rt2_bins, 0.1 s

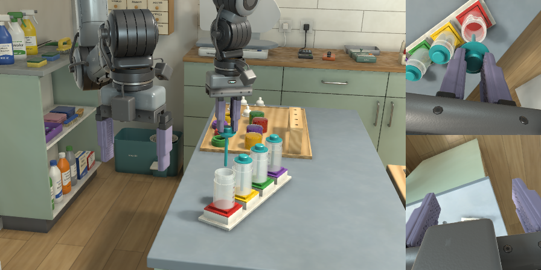R 369 -436 282, 0 0 -100, -94 -35 0, 94. L 321 -104 242, 0 0 -100, -63 -78 0, 22. Base. Camera 931 -964 605, -58 74 -35, 78 63 2

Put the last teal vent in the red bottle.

0 128 128 128 128 128 128 0 128 128 118 128 128 128 212 128 128 128
